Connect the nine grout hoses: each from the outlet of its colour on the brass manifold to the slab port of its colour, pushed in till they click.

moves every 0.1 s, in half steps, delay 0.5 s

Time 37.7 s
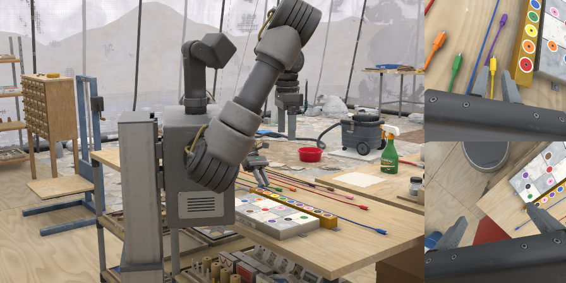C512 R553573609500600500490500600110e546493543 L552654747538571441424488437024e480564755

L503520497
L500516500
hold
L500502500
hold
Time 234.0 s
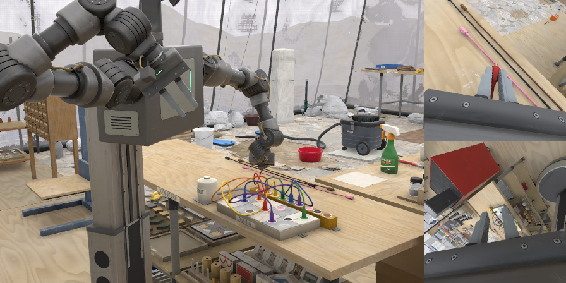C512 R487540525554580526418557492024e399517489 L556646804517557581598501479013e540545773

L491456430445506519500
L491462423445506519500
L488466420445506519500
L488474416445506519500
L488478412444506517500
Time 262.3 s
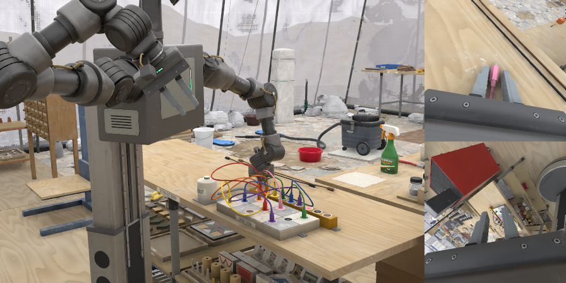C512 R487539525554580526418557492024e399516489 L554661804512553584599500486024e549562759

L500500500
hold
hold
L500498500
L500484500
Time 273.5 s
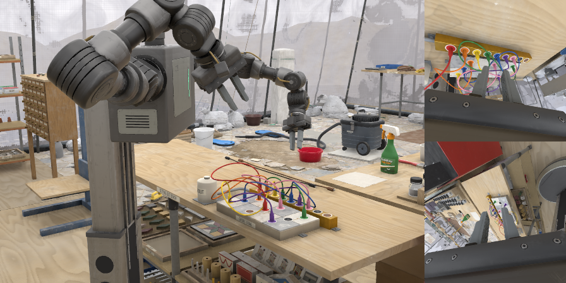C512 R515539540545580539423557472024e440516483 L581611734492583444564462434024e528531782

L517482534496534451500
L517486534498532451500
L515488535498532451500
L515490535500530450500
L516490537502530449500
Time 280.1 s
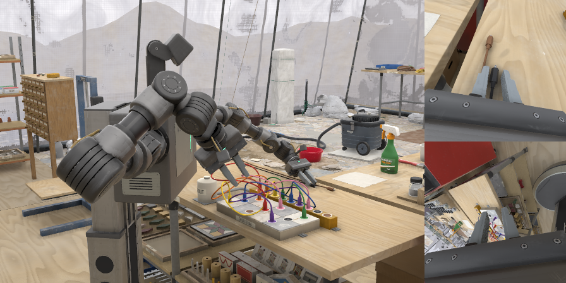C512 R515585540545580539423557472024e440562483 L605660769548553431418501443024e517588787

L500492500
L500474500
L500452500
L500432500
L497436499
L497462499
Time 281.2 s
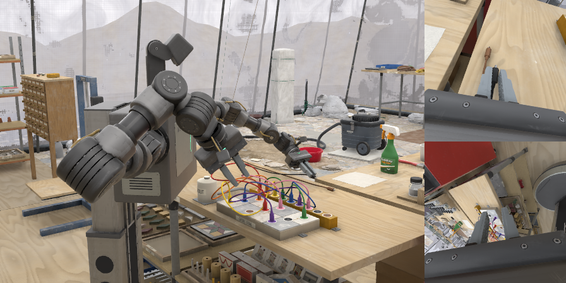C512 R515585540545580539423557472024e440562483 L605649769549553431418501443013e514581790

L502498499
hold
hold
hold
L500498500
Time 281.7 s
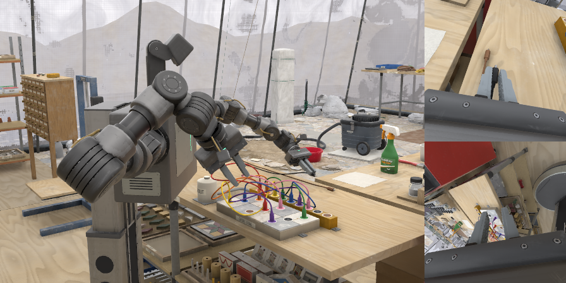C512 R515585540545580539423557472024e440562483 L605648769548553431418500443013e513580790

hold
L498494494499500503500
L491476469498498510500
L480452439498494520500
L472432414498492531500
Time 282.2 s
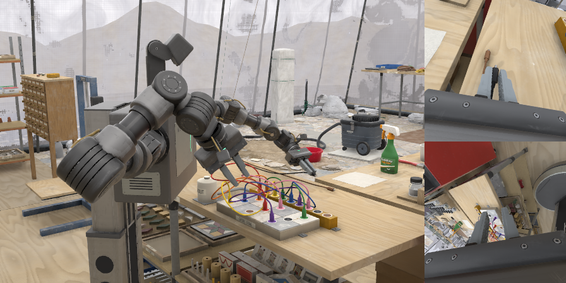C512 R515585540545580539423557472024e440562483 L605648769548553431418501443013e513580790

L466426406498488540500
L463428405499486544500
L463432409498484546500
L458438412499484548500
L450448415500482550500
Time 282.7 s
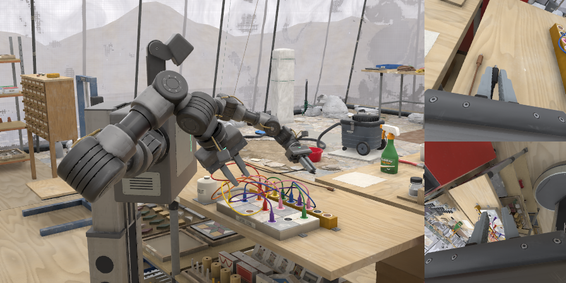C512 R516585540545580539423557472024e440562483 L603642762546556431420493441013e511577792

L439460415502480551500
L430470419504478550500
L421482423505476548500
L415492430505476548500
L412500433508476549500
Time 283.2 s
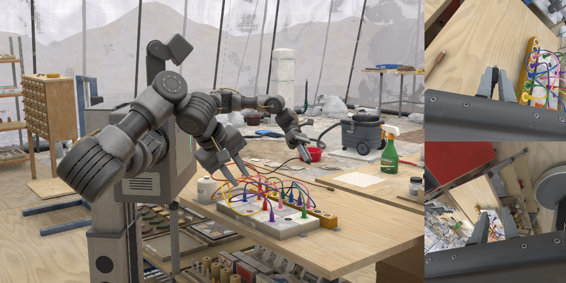C512 R515585540545580539423557472024e440562483 L594626740531570436436465431013e508571793

L412500433508476549500
L414502432510474548500
L415502430512474547500
L425502421513474546500e555470465
L438500411515474544500e571466452
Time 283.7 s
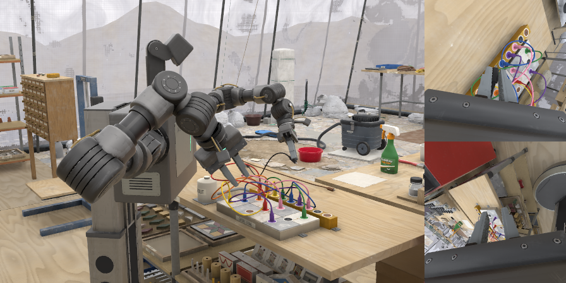C512 R515585540545580539423557472024e440562483 L574620720510582444472449419013e513567790

L462500401516472543500e591464433
L484500396516472543500e601466415
L506500393518474542500
L519498392519474540500
L526500389521474539500
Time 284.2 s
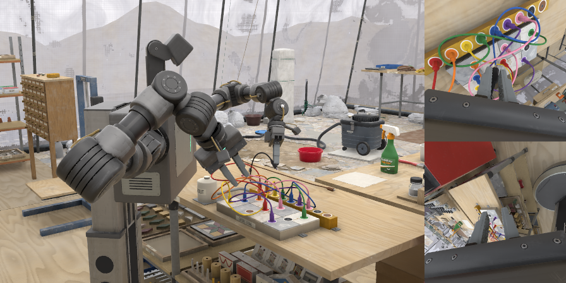C512 R515585540545580539423557472024e440562483 L556621705491588453506453412013e520563786

L530502387521474534500
L532516386522476532500
L532536393521478528500
L526572415515486520500e551536391
L517600443507492510500e533552425
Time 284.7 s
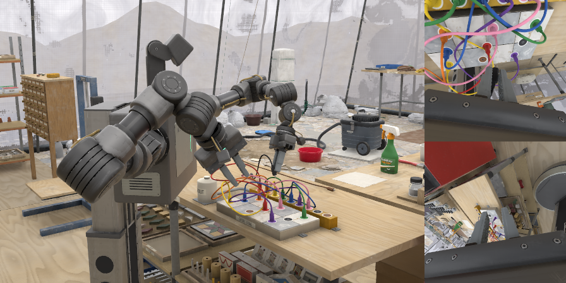C512 R515585540545580539423557472024e440562483 L555621677468588464541478411013e549554758

L509608475
L504590494
L502556504
hold
hold
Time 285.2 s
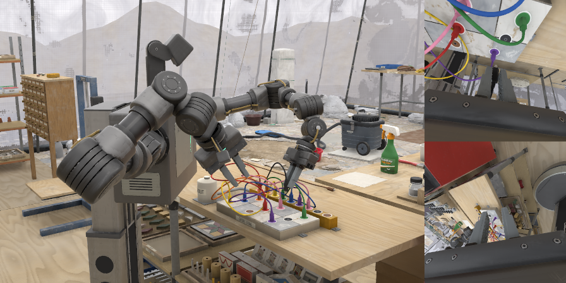C512 R515585539545580539423557472024e440562483 L561630655455585471555501417013e562557732

hold
hold
L502510499
L504520498499500498500
L504522498
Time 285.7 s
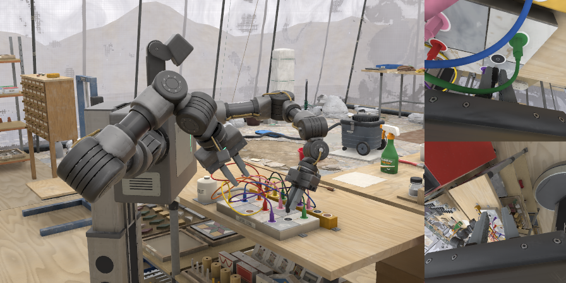C512 R515585540545580539423557472024e440562483 L562645653455584470556501417013e565567727

L502516499
L500514500
L498516501
L500520500
L500526500
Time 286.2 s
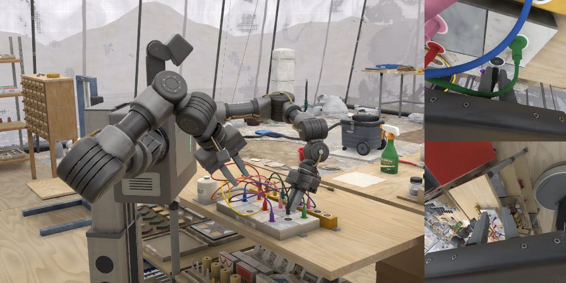C512 R515585540545580539423557472024e440562483 L563647653456585470556500417013e565568727

L500532500502500499500
L500536500
L500536500
L500530500
L500518500
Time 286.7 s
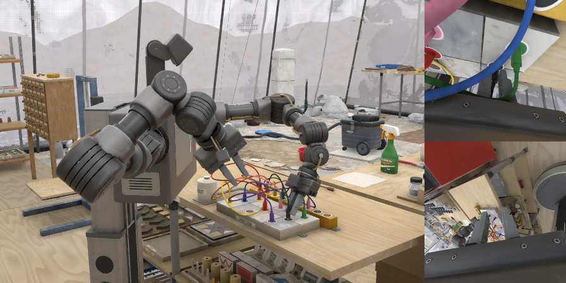C512 R515585540546580539423557472024e440562483 L563650653456584470556500417013e565571726

L500508500
L500502500
L500498500
hold
L500496500
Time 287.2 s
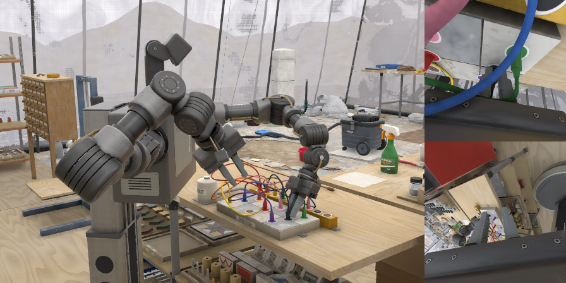C512 R515585540546580539423558472024e440562483 L563652653455584470556500417013e565572726

hold
hold
L500496500498500501511
hold
hold
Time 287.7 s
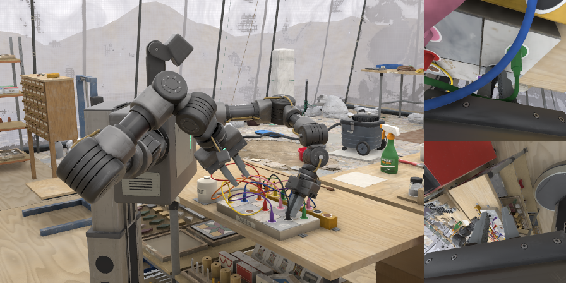C512 R515585540545580539423557472024e440562483 L563652653456585471556500417013e565571726

hold
L500502500
hold
hold
hold
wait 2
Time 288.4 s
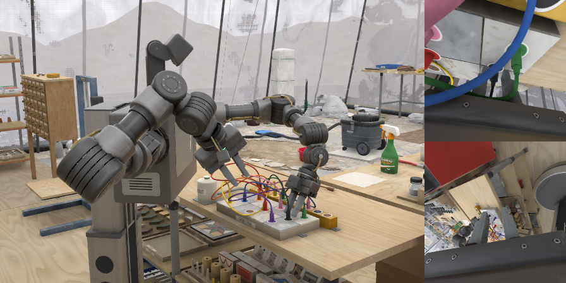C512 R515585540545580539423557472024e440562483 L563651653456585470556500417024e565571726

L500502500
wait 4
L503494503
L516466513
L534430523
L540398528
L536382528501500497500
L517380534497498488500e473420544
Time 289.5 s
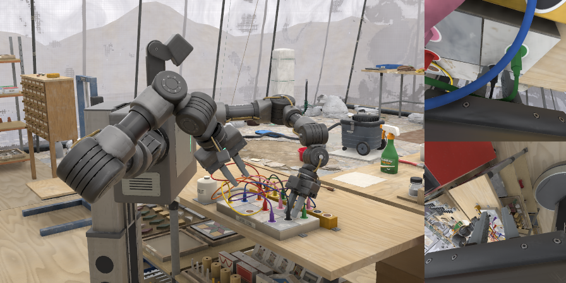C512 R515585540545580539423557472024e440562483 L563651653456585470556500417024e565571726

L496388545495496478500e458428579
L476406567492494471500e441448617
L467420584490492467500e426464632
L462432595488492466500
L462438595487492464500
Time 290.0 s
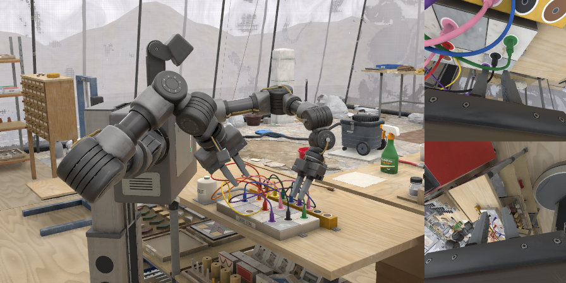C512 R515585540545580539423557472024e440562483 L569634657457585470556500417024e564560729

L462440593487492464500
L462440593489492464500
L461438595489492464500
L461438597489492465500
L461438597488492468500
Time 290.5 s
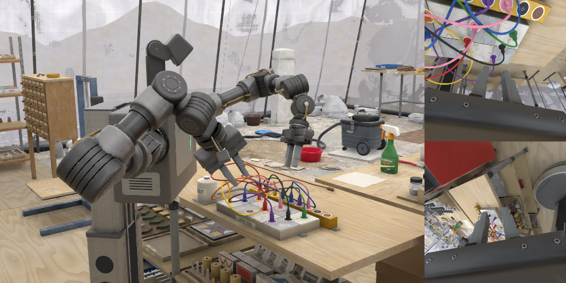C512 R515585540545580539423557472024e440562483 L565612674479590462558480421024e549548755

L463440592490494472500
L467448580492496477500
L471458565493496483500
L484474538496498491500
hold
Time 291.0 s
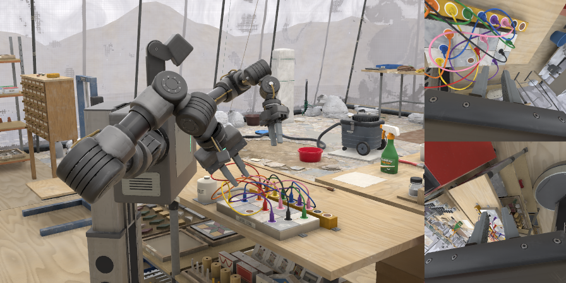C512 R515585540545580539423557472024e440562483 L555595699513586451553452430024e515555787

hold
hold
hold
B500500502
B500500508
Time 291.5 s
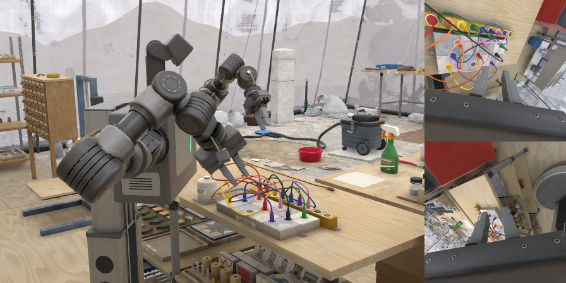C512 R515585540545580539423557472024e440562483 L548586714528580447547440435024e500563795

B500500518
B500500529
R501500502 L499500503 B500500538
B500500546
R501500502 B500500554
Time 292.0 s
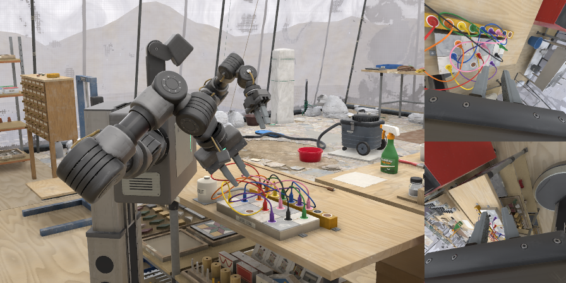C512 R516585540545580539423557472024e441562483 L548585715528580447547440435024e499563795

R501500502 B500500562
L498500501 B500500568
R501500502 B500500573
L499500503 B500500578
B500500581
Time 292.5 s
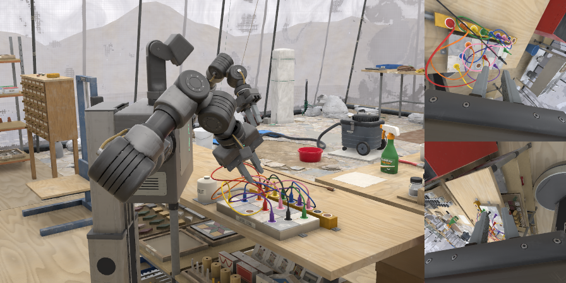C512 R526585548541580544427557464024e458562484 L540585726534580450554441440024e483563800

B500500584
L498500501500498500500 B500500585
B500500584
B500500584
B500500582
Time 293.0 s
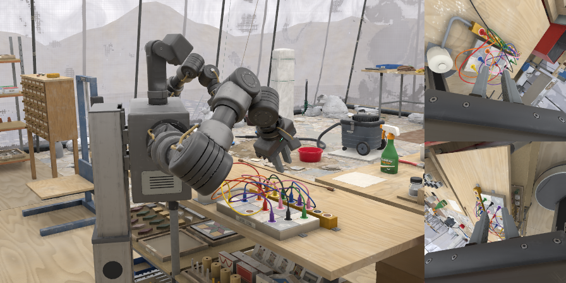C512 R550585575527580553440557445024e506562496 L514585750546580462568440457024e433563805

B500500578
B500500574
B500500568
L501500497 B500500561
B500500553
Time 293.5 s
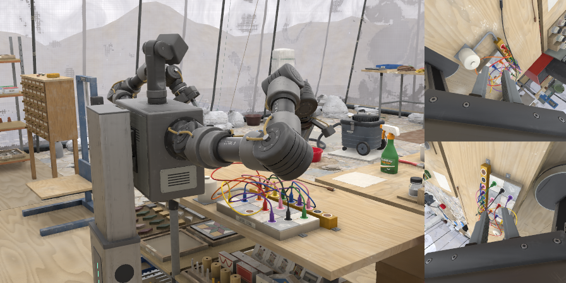C512 R566585611510580559459557429024e548562522 L478585766556580478578440481024e385563794

L502500499 B500500546
B500500537
R501500497 B500500528
L502498499500502500500 B500500518
L504498498
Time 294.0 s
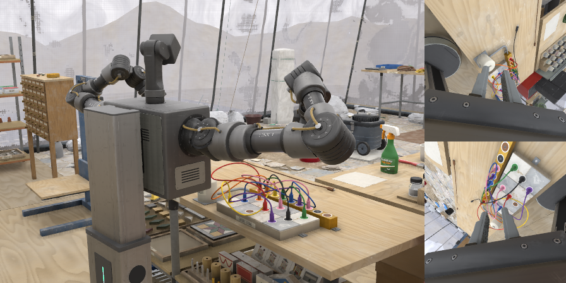C512 R570585642495580560478557421024e574562550 L447585771559580492580440501024e351563776

R501500497
hold
hold
hold
hold
